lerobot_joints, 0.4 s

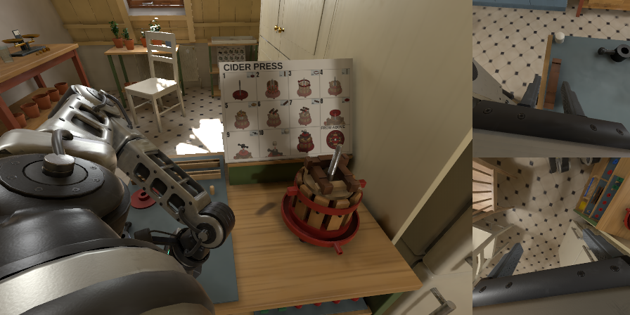R joints -16 133 37 102 -46 94 -146, 369 -283 429, 0 0 -100, 0 100 0, 110. L joints 61 79 -111 138 -105 94 -154, 86 331 65, -60 26 -76, 56 81 -17, 37. Torso joints 430. Base. Head 52 37. Camera 94 68 538, 50 63 -60, 78 -62 0
{"right_j1.pos": -15.7, "right_j2.pos": 133.3, "right_j3.pos": 37.1, "right_j4.pos": 102.0, "right_j5.pos": -46.4, "right_j6.pos": 93.7, "right_j7.pos": -146.1, "right_grip.pos": 100, "left_j1.pos": 61.3, "left_j2.pos": 79.0, "left_j3.pos": -110.8, "left_j4.pos": 137.7, "left_j5.pos": -104.7, "left_j6.pos": 93.9, "left_j7.pos": -154.1, "left_grip.pos": 34, "t1.pos": 430.5, "forward.pos": 0.0, "left.pos": 0.0, "turn_left.pos": 0.0, "pan.pos": 51.6, "tilt.pos": 36.7}

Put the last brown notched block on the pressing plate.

{"right_j1.pos": -15.7, "right_j2.pos": 133.3, "right_j3.pos": 37.1, "right_j4.pos": 102.0, "right_j5.pos": -46.4, "right_j6.pos": 93.7, "right_j7.pos": -146.1, "right_grip.pos": 100, "left_j1.pos": 58.9, "left_j2.pos": 76.6, "left_j3.pos": -111.8, "left_j4.pos": 134.1, "left_j5.pos": -106.8, "left_j6.pos": 91.0, "left_j7.pos": -154.5, "left_grip.pos": 34, "t1.pos": 430.5, "forward.pos": -0.1, "left.pos": 0.0, "turn_left.pos": 0.0, "pan.pos": 51.6, "tilt.pos": 36.7}
